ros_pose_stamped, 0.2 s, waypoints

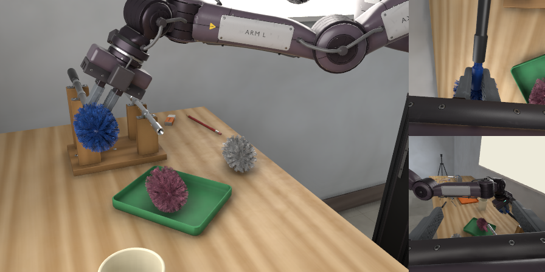R 470 -244 416, 24 97 -7, 96 -22 19, 110. L 769 104 174, 53 10 -84, -83 -15 -54, 14. Camera 717 766 431, -21 -89 -41, -97 22 2
right_pose: {position: {x: 0.4695, y: -0.2440, z: 0.4158}, orientation: {x: -0.529, y: -0.505, z: -0.574, w: 0.368}}
right_gripper: {position: 0.1100}
left_pose: {position: {x: 0.7687, y: 0.1037, z: 0.1736}, orientation: {x: -0.738, y: 0.613, z: -0.181, w: 0.217}}
left_gripper: {position: 0.0145}

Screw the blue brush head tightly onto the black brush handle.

right_pose: {position: {x: 0.4695, y: -0.2447, z: 0.4156}, orientation: {x: -0.529, y: -0.505, z: -0.575, w: 0.367}}
left_pose: {position: {x: 0.7699, y: 0.1029, z: 0.1743}, orientation: {x: -0.716, y: 0.596, z: -0.230, w: 0.280}}
left_gripper: {position: 0.0082}
